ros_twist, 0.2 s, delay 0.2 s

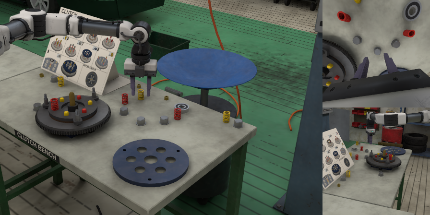R 784 39 120, -1 0 -100, 77 -63 0, 44. Base. Camera 35 -1144 820, 51 72 -48, 82 -57 1

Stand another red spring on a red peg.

twist: {linear: {x: 0.202, y: -0.104, z: -0.048}, angular: {x: 0.00, y: 0.00, z: 0.00}}
gripper: {position: 0.044}
cmd_vel: {linear: {x: 0.000, y: 0.000}, angular: {z: 0.00}}
